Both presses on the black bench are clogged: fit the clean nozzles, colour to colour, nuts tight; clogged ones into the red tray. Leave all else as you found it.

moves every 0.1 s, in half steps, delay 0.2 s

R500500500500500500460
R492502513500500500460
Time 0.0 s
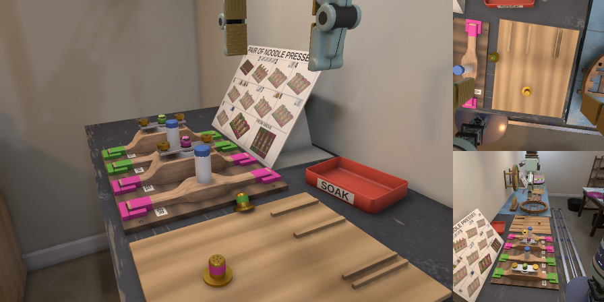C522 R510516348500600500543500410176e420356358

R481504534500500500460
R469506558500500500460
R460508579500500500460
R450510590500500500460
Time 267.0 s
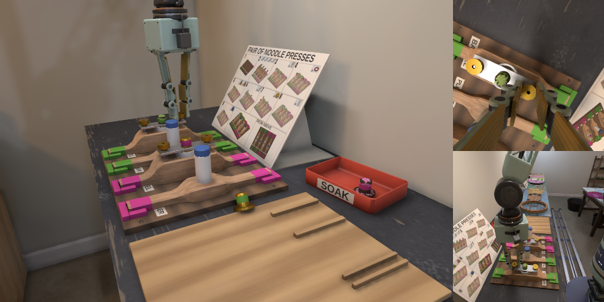C522 R461562473500600500563500578025e419373436

R500500500500432500500
R500500500500444500500
R500498500500468500500
R500496500500490500500
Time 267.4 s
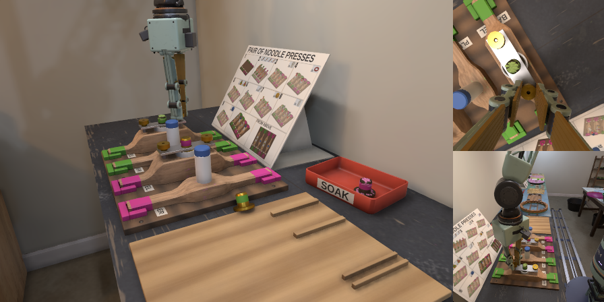C522 R461562473500600500514500599025e419373436

R498490500
R500488500
R500486500
R500488500
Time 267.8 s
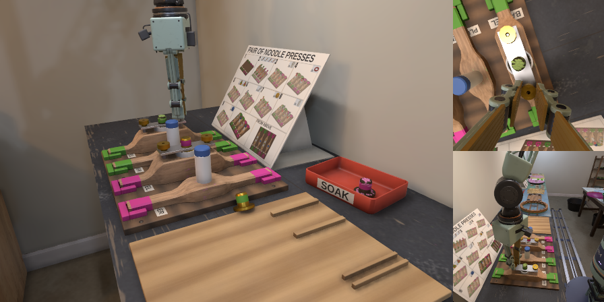C522 R461561473500600500504500600025e418372435

R500492500
hold
R500500500
hold
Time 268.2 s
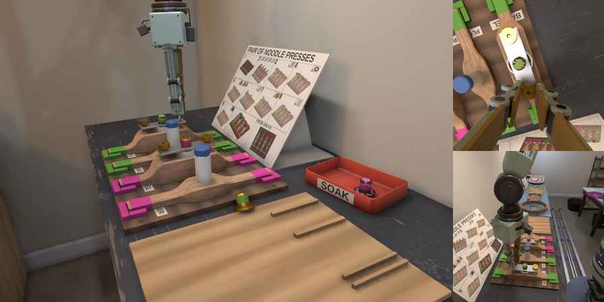C522 R461558473500600500504500600025e418371435

R500496498
R503480490500502500500
R505460477500510500500
R514456445500528500500
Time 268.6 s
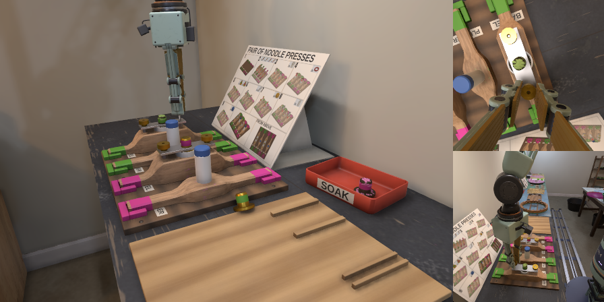C522 R461558472500600500505500600025e417370433

R522462416500544500500
R528470403500560502500
R525474399498570502500
R527482399496574501500
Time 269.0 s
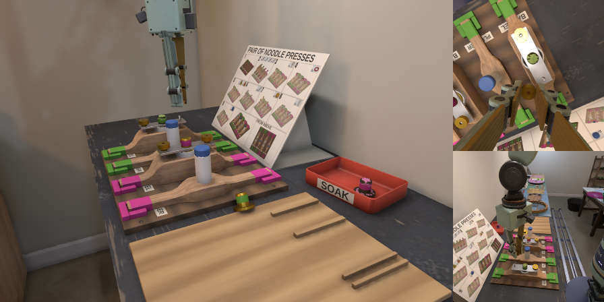C522 R465549459500600502530498595025e415363419

R527484397494574501500
R529488397494574499500
R527490397496574499500
R528494395496574499500
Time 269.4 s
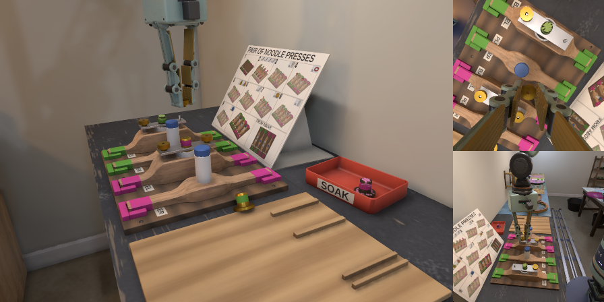C522 R471545436499600502577499564025e417359405

R530498395494574501500
R529502397494574501500
R527506397494574499500
R527512397494574499500
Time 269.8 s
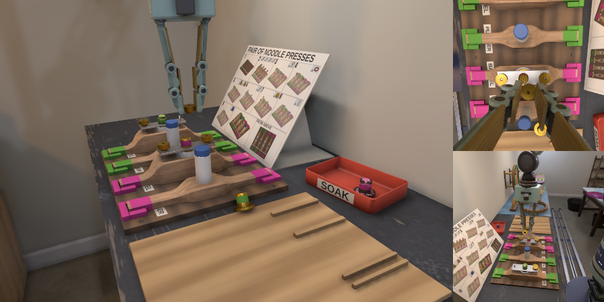C522 R477544413499600502599500513025e420358391

R527520397496574499500
R529530399496574499500
R527536401494574499500
R526548409494574499500
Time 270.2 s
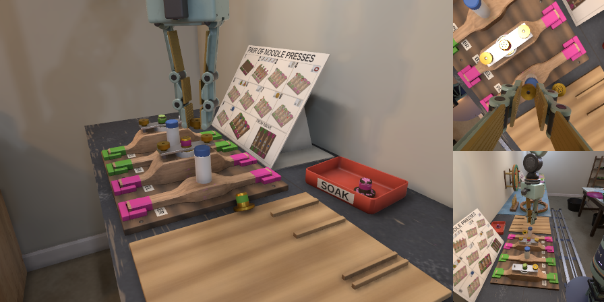C522 R483547391499600502590502457025e427360378

R522562416494574499500
R520578430494572499500
R516588448496566499500
R511594467496548499500
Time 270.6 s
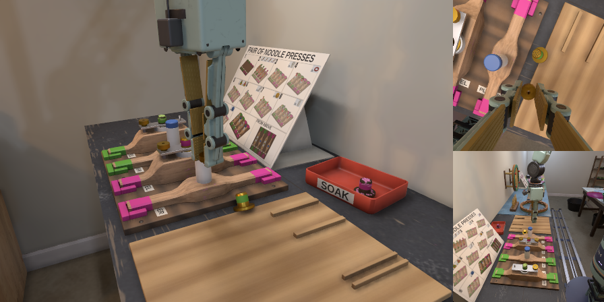C522 R488558371499600502553502415025e440369368

R504588484496530497500
R501566494496516497500
R500542498
R500520502
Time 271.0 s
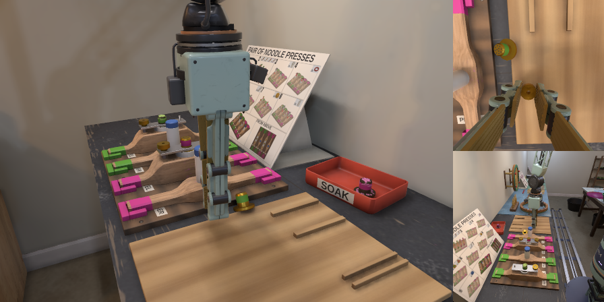C522 R490578365499600501522501402025e455382365

hold
hold
hold
hold
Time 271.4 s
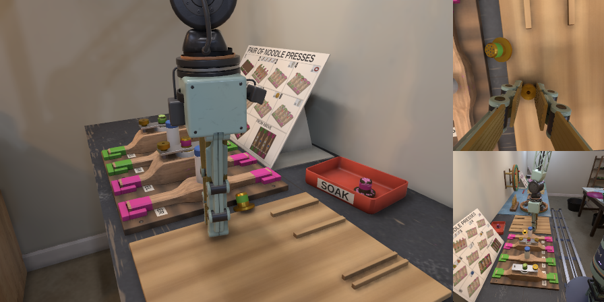C522 R490581365500600500521500402025e456384366

hold
R500502500500500498516
hold
hold
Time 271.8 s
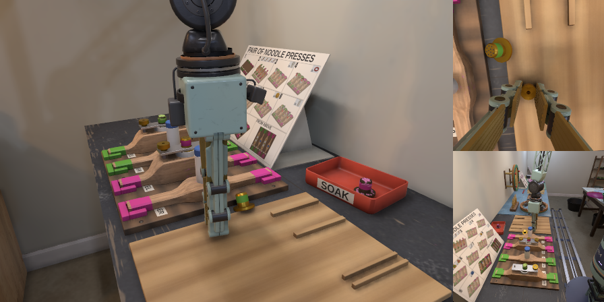C522 R490581365500600500522500402025e457384366

R500500500
hold
hold
hold
R500476500
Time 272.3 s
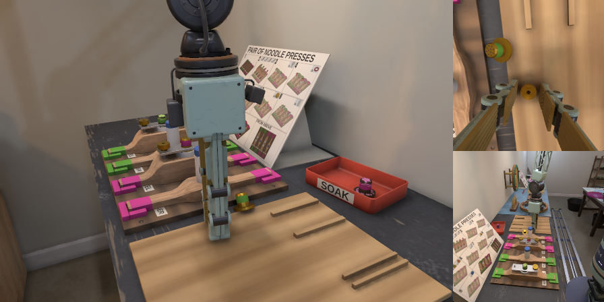C522 R490581365500600500522500402041e456384365

R500448502500506500500
R492420511500520500500
R486408524500534502500
R477408543500548502500
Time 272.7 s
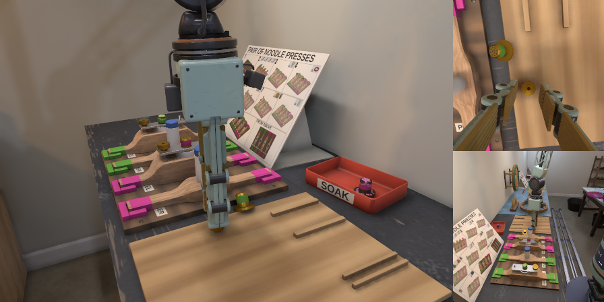C522 R489571366501600500515500401041e448376366

R469418560500558502500
R461432573502562502500
R455444582502562502500
R453458586502562502500
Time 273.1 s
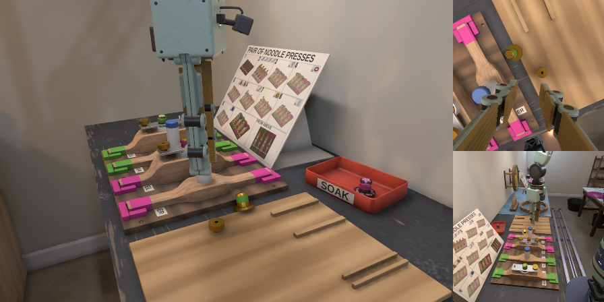C522 R483553378501600499473500404041e430362374

R452468590502560502500
R450476590504560503500
R450484592506560503500
R450490592506558503500
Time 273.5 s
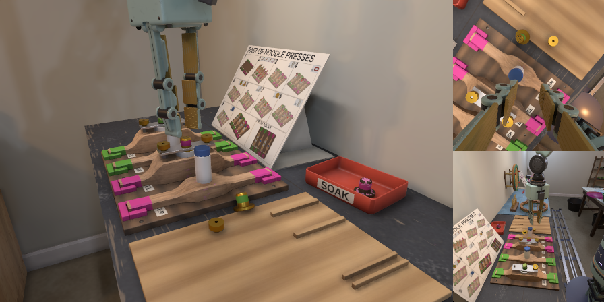C522 R473545397502600498433500426041e418356386

R450492590504556503500
R450496590503556505500
R450502590505558505500
R452506590506558503500
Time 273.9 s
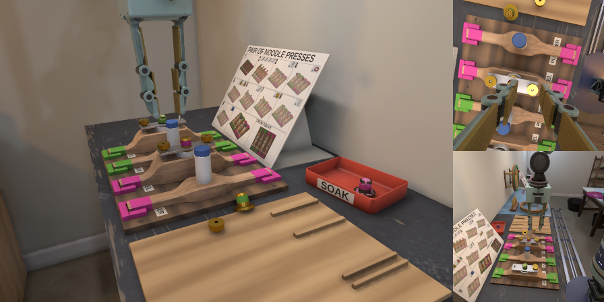C522 R462543417501600498407501462041e411354397

R451508588506556503500
R451512588506556503500
R451516588504558503500
R450518590504558503500
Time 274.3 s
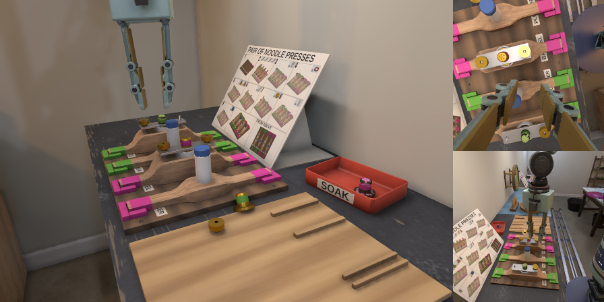C522 R452544436501600498400501505041e406354409

R450524592506556503500
R453530586506554503500
R461534569504540503500
R473532547504524501500
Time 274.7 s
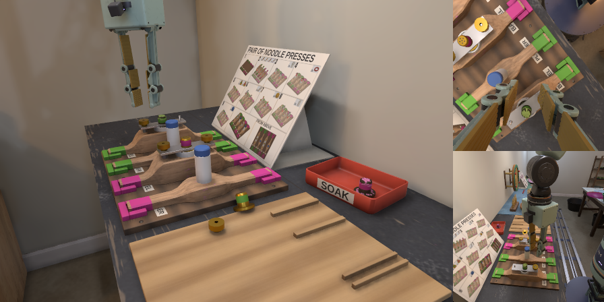C522 R442549455501600498412502547041e403358423

R486522524506512501500
hold
hold
hold
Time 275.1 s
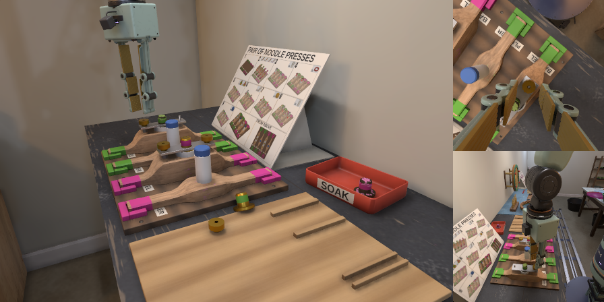C522 R438554462501600499418501557041e404361429

R500522500
R500542500
R502546502
R500532500
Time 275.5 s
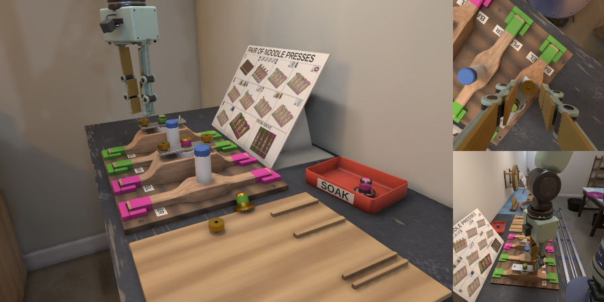C522 R438558462500600500418500557041e407364432

R500516500
R500506500
hold
R500500500500500500475
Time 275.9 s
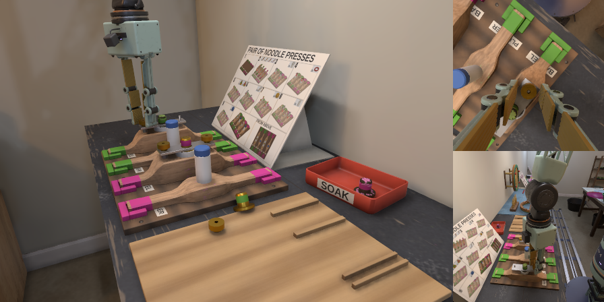C522 R438563462500600500418500557041e410367435

hold
hold
hold
hold
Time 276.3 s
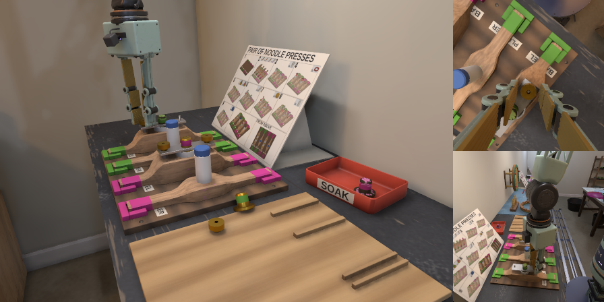C522 R438563462500600500418500557028e410367435

hold
hold
hold
R500500500500474500500
R500500500500446500500
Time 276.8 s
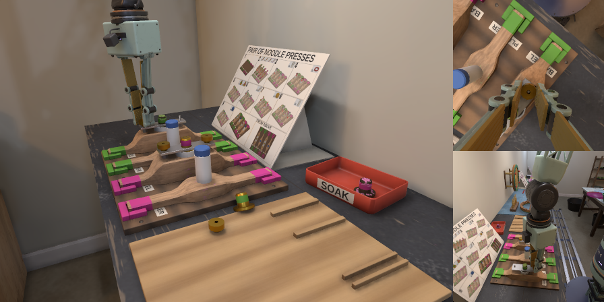C522 R438563462500600500418500557025e410367435

R500500500500430500500
R500500500500422500500
R500500500500420500500
R500500500500420500500
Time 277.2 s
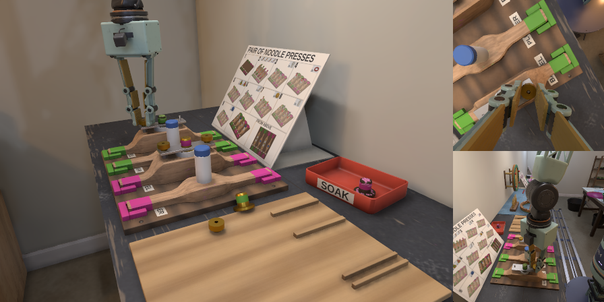C522 R438563462500600500401500510025e410367435

R500500500500420500500
R500500500500420500500
R500500500500420500500
R500500500500420500500
